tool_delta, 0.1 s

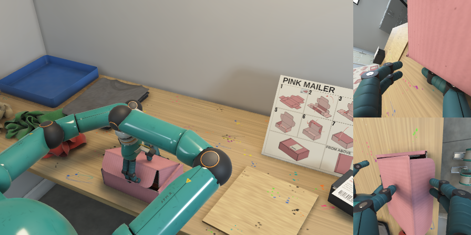R -144 826 918, 14 97 21, -50 25 -83, 69, tips 0 -42 146, 12 44 147, -12 45 147. L -42 883 1028, 64 49 -59, -64 76 -6, 39, tips 0 28 145, 12 -28 147, -12 -28 146. Base. Camera 954, -2 57 82, 100 4 0

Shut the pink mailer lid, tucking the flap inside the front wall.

R499496500502500500489t500506499i500494499m500495499 L500501500500500500501t500500500i500500500m500499500 B500500500
